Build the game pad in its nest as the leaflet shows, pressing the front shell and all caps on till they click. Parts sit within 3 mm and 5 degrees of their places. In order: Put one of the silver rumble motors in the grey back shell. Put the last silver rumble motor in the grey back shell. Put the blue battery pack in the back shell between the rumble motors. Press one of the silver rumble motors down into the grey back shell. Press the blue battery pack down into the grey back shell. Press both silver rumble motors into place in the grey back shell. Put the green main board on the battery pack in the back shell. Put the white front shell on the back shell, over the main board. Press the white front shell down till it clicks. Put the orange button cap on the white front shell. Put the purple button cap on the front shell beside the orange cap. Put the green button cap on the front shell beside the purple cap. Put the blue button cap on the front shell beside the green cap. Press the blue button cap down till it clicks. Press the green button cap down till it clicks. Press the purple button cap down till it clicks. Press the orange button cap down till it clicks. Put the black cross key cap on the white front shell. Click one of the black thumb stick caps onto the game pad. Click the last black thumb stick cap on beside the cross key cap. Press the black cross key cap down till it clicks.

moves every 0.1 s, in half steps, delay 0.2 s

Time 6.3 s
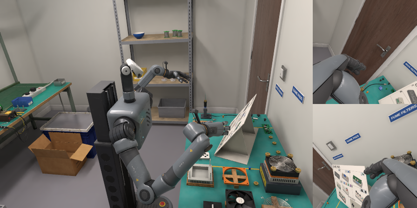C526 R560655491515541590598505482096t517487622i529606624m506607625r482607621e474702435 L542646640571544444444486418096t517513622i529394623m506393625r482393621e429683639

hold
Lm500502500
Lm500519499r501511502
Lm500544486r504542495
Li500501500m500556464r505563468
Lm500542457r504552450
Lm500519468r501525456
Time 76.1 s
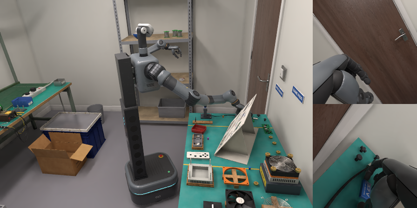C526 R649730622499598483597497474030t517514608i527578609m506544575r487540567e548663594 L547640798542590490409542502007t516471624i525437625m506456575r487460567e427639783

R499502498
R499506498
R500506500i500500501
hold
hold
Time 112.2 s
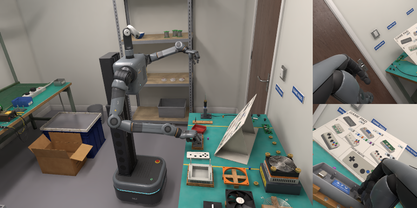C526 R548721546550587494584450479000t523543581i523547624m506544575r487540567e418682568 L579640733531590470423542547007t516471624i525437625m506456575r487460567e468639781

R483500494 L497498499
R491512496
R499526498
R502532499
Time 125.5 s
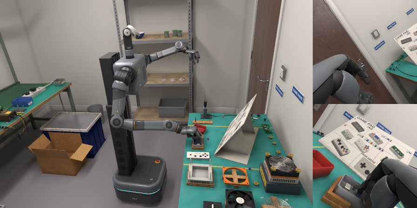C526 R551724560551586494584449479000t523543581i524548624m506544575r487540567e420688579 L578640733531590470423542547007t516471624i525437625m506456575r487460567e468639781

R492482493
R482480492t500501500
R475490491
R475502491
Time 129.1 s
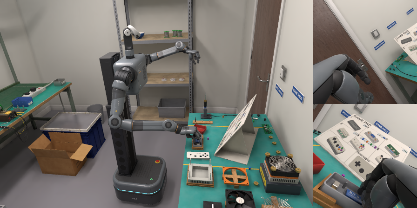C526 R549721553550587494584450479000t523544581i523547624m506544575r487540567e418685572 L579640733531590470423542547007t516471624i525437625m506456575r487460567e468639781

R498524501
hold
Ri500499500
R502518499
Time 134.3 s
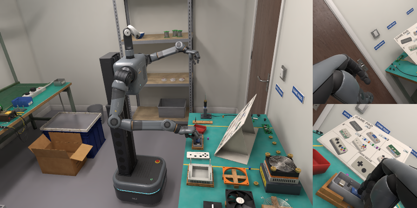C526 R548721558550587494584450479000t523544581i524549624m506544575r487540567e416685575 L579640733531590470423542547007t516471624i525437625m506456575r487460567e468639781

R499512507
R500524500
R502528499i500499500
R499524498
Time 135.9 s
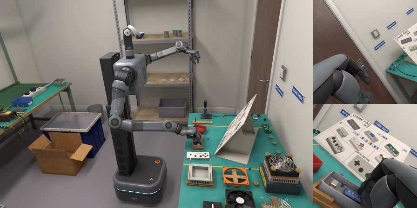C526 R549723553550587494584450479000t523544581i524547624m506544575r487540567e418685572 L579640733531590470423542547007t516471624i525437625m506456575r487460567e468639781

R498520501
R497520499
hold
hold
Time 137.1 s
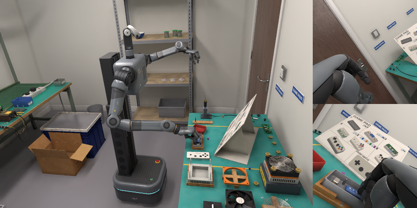C526 R546722554550587494584450479000t523544581i523547623m506544575r487540567e415684573 L578640733531590470423542547007t516471624i525437625m506456575r487460567e468639781

R502522499i500499500
Ri500499500
hold
Ri500498499 L505502497
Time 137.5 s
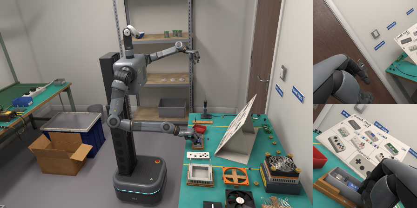C526 R546724554551586493584449479000t523544581i524548624m506544575r487540567e416685575 L578640733531590470423542547007t516471624i525437625m506456575r487460567e468639781

R502516499
R500500500 L503500501
R504484503i500498499
R521480521i500496499
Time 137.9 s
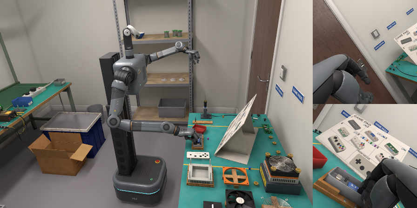C526 R546723554550587494584450479000t523544581i524548624m506544575r487540567e415685574 L578640733531590470423542547007t516471624i525437625m506456575r487460567e468639781

R533484539
R524500530i500499500 L500500500
R507512512i500501500
R500524500
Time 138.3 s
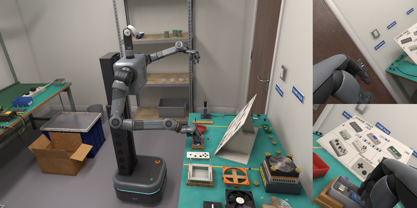C526 R551721559550587494584450479000t523544580i523547624m506544575r487540567e419687576 L579640733531590470423542547007t516471624i525437625m506456575r487460567e468639781

R498530496
R499520498i500501500
R497518499
hold
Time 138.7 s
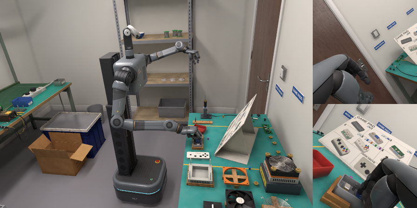C526 R551724560551586494584449479000t523544580i524548624m506544575r487540567e420688578 L578640733531590470423542547007t516471624i525437625m506456575r487460567e468639781

hold
R499502498
R499488498
R490480494
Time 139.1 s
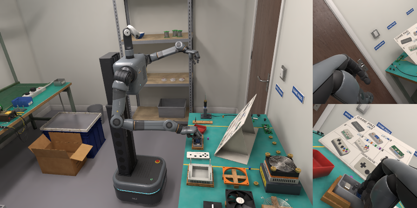C526 R550724560550586494584450479000t523544580i524548624m506544575r487540567e419688578 L578640733531590470423542547007t516471624i525437625m506456575r487460567e468639781

R479480491
R474492489
R477504492
R488514495
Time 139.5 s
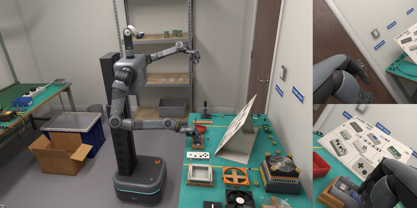C526 R547721558550587494584450479000t523544581i524548624m506544575r487540567e416686575 L579640733531590470423542547007t516471624i525437625m506456575r487460567e468639781

R498518496
R503516496
R507508496
R508508498
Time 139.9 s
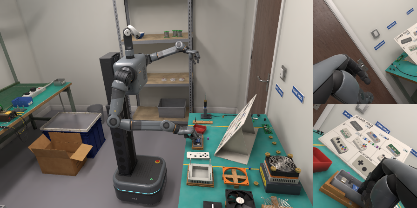C526 R546724557550587494584450479000t523544581i524548624m506544575r487540567e415686576 L579640733531590470423542547007t516471624i525437625m506456575r487460567e468639781

R508508498
hold
R506508499
R504508500i500502501
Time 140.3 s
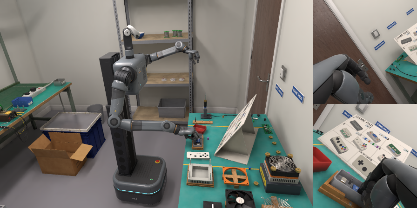C526 R547724557550586494584450479000t523543581i523546623m506544575r487540567e416686576 L578640733531590470423542547007t516471624i525437625m506456575r487460567e468639781

hold
R502506499
R502494499
R503484501e498492485
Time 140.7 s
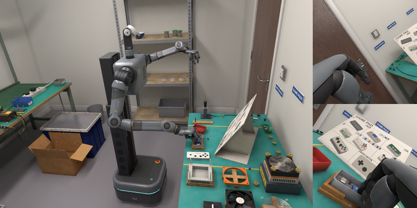C526 R547724557550586494584450479000t523544581i523547624m506544575r487540567e416686576 L578640733531590470423542547007t516471624i525437625m506456575r487460567e468639781

R502482512
R501488522i500499500
R499502519i500498499
R499512507
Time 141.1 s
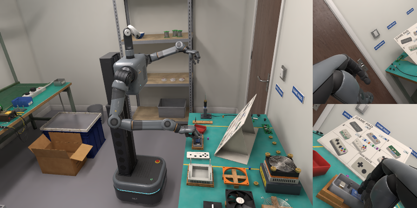C526 R547721560550587494584450479000t523544581i524548624m506544575r487540567e416686576 L579640733531590470423542547007t516471624i525437625m506456575r487460567e468639781

R502524499
R501530497i500499500 L501500497
R500522500i500500501
Ri500499500
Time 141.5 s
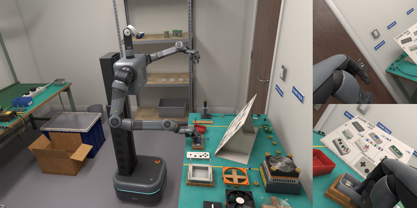C526 R548724560551586494584449479000t523545581i523546623m506544575r487540567e416687578 L578640733531590470423542547007t516471624i525437625m506456575r487460567e468639781

Ri500499500
L505502497
R504516498
R502500499
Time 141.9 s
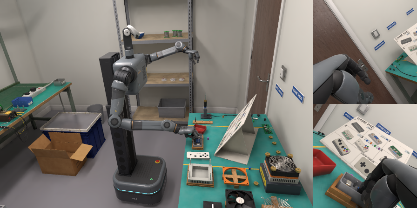C526 R547724560551586494584449479000t523544581i523547624m506544575r487540567e416687579 L578640733531590470423542547007t516471624i525437625m506456575r487460567e468639781

R504482495
R510480472
R512486452
R506502460
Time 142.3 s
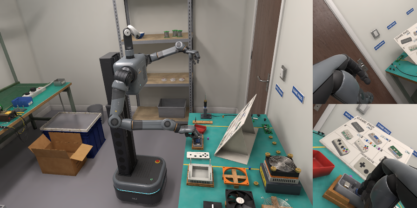C526 R548721558550587494584450479000t523544581i524547624m506544575r487540567e417686575 L579640733531590470423542547007t516471624i525437625m506456575r487460567e468639781

R502512483
R501524497
R501528502
R501520502
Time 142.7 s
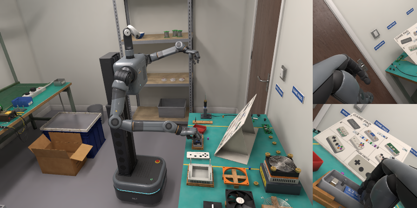C526 R549724553550587494584450479000t523544581i524547624m506544575r487540567e418685572 L578640733531590470423542547007t516471624i525437625m506456575r487460567e468639781

R498520501
hold
hold
R501498502
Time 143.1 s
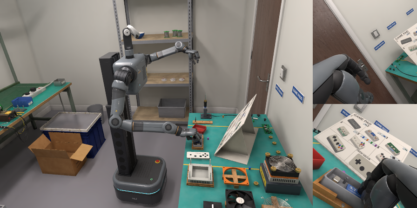C526 R549724553551586493584449479000t523544580i524548624m506544575r487540567e419685574 L578640733531590470423542547007t516471624i525437625m506456575r487460567e468639781

R501478506i500498499
R510476526 L502500499
R514484550
R514492563i500501500
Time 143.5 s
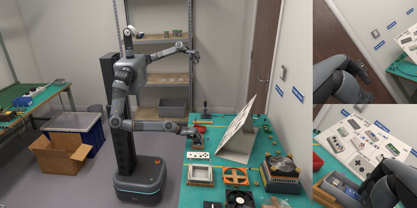C526 R550721555549587494584450479000t523544581i523547624m506544575r487540567e419685573 L579640733531590470423542547007t516471624i525437625m506456575r487460567e468639781

R513498561 L500500500
R509506536
R502514512
R500524500
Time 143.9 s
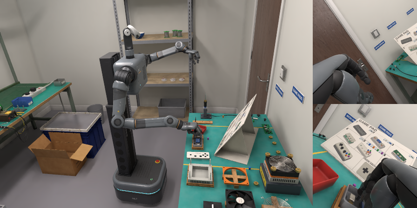C526 R553721567549587493584450479000t523544581i523547624m506544575r487540567e421689581 L579640733531590470423542547007t516471624i525437625m506456575r487460567e468639781

R499528498
R500518500
hold
hold
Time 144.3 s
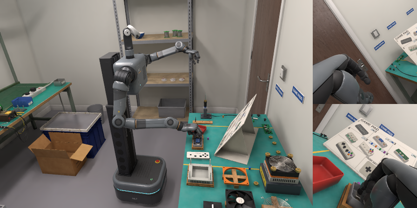C526 R553724567550586494584449479000t523544581i524548624m506544575r487540567e421690583 L578640733531590470423542547007t516471624i525437625m506456575r487460567e468639781

Ri500499500
R502512499 L502502499
R500496500i500500501 L503500501
R498482501i500499500e496494480 L503500501
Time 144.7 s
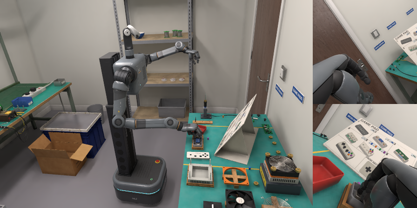C526 R553723567550586494584450479000t523544581i524548624m506544575r487540567e421690583 L578640733531590470423542547007t516471624i525437625m506456575r487460567e468639781

R494480506
R488486511
R488500511
R496512505 L500500500
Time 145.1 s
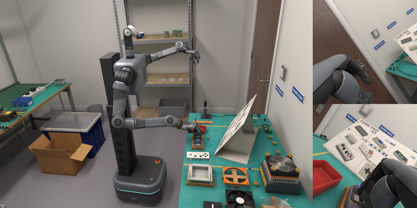C526 R552721568549587494584450479000t523544581i524547624m506544575r487540567e419689581 L579640733531590470423542547007t516471624i525437625m506456575r487460567e468639781

R499524498i500499500
R501530497
R499522498
L499500498
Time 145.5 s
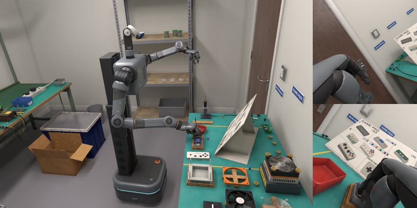C526 R551723569550586494584450479000t523544580i524548624m506544575r487540567e419690584 L579640733531590470423542547007t516471624i525437625m506456575r487460567e468639781

hold
hold
R502498499i500497499
R500482496i500497499 L502500499
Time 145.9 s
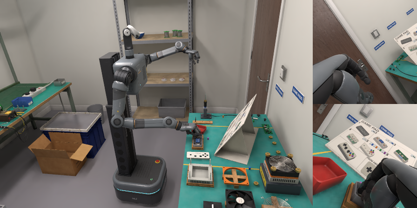C526 R551724569551586494584449479000t523544581i524549624m506544575r487540567e419690584 L578640733531590470423542547007t516471624i525437625m506456575r487460567e468639781

R499478469i500496499
R493486442i500498499
R490494428i500499500
R491498425
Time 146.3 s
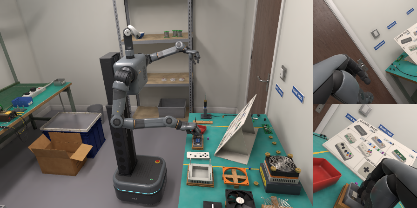C526 R550720561549587494584450479000t523544581i523546623m506544575r487540567e418687577 L579640733531590470423542547007t516471624i525437625m506456575r487460567e468639781

R491498425i500499500
R492502431i500499500
R495508457i500501500
R498514485 L500500500
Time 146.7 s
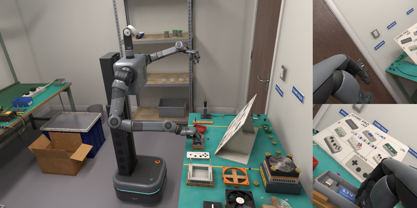C526 R548720547550587494584450479000t523544581i523547624m506544575r487540567e417682567 L579640733531590470423542547007t516471624i525437625m506456575r487460567e468639781

R500524500i500499500
R501528502i500500501
R499528503i500502501
Ri500501500 L504502498
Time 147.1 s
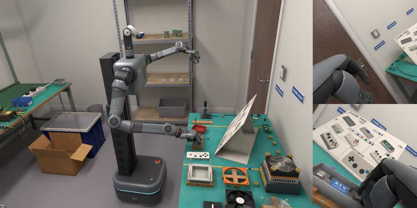C526 R548722545551586493583449479000t523544580i523547624m506544575r487540567e418682567 L578640733531590470423542547007t516471624i525437625m506456575r487460567e468639781

Ri500499500
R505526502i500498499 L506502499
R504524503i500499500
R503508501
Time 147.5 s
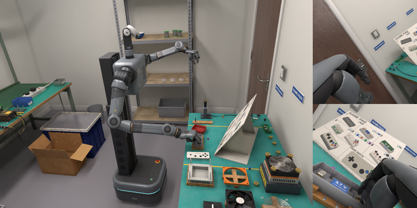C526 R548722545551586493583448479000t523544581i524548624m506544575r487540567e418683568 L578640734531590470423542547007t516471624i525437625m506456575r487460567e468639781

R501492502
R494486497i500498499
R484488495 L501500497
R483500494i500499500
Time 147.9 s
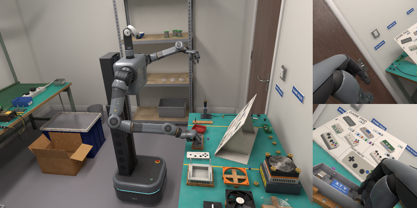C526 R548721545550587494584450479000t523544580i524547624m506544575r487540567e417681566 L579640733531590470423542547007t516471624i525437625m506456575r487460567e467639781

R491512496
R499526498 L502500499
R503530501i500499500
R500524500
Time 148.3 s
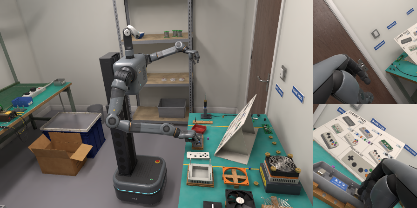C526 R545722544550586494584450479000t523544581i523546624m506544575r487540567e416681567 L578640733531590470423542547007t516471624i525437625m506456575r487460567e468639781

Ri500501500
hold
R504522498
R504518498
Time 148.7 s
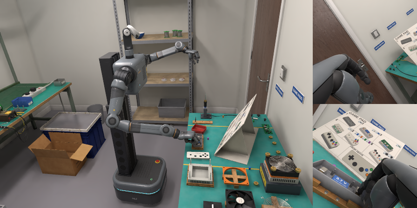C526 R545723545551586494583449480000t523544580i524548624m506544575r487540567e415682568 L578640733531590470423542547007t516471624i525437625m506456575r487460567e468639781

R504502498i500501500 L504500498
R503486501
R505482504
R502488508
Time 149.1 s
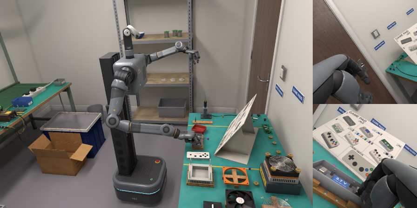C526 R545722545550587494584450479000t523544581i524547624m506544575r487540567e415681567 L579640733531590470423542547007t516471624i525437625m506456575r487460567e468639781

R499500507 L498500501
R497512504
R500526500
R502532499 L501500497
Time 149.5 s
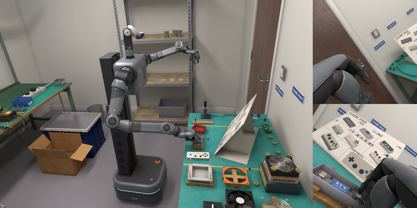C526 R546722546550587493584450479000t523544581i524547624m506544575r487540567e415681567 L579640733531590470423542547007t516471624i525437625m506456575r487460567e468639781

R500524500
hold
R504524498 L505502497
L505502497
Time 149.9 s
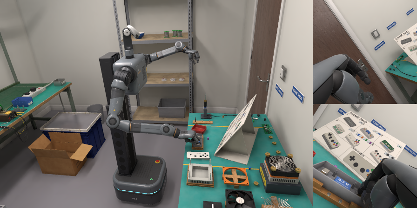C526 R545723546551586493583449479000t523544581i524549624m506544575r487540567e416683569 L578640733531590470423542547007t516471624i525437625m506456575r487460567e468639781

R502520499
R502504499
R504486498
R510482492
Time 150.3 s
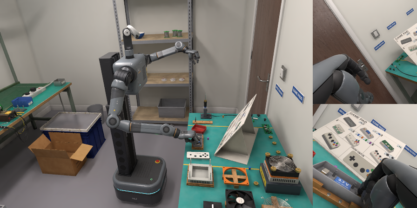C526 R546723546550586494584450479000t523544581i524548624m506544575r487540567e416682569 L578640733531590470423542547007t516471624i525437625m506456575r487460567e468639781

R513486486
R508500489
R503512496
R500526500
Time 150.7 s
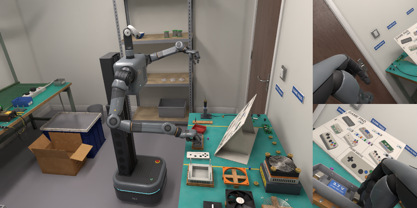C526 R548721544550587494584450479000t523544581i524548624m506544575r487540567e417681565 L578640733531590470423542547007t516471624i525437625m506456575r487460567e468639781

R500530500
R499528498
hold
hold
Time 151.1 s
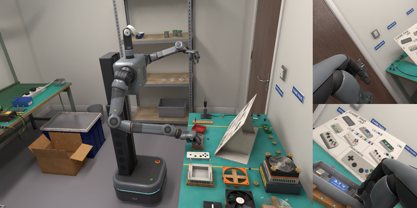C526 R547723544551586494583448479000t523544581i524549624m506544575r487540567e418682567 L578640734531590470423542547007t516471624i525437625m506456575r487460567e468639781

R502526499
R502524499
R502512499
R502498499i500499500
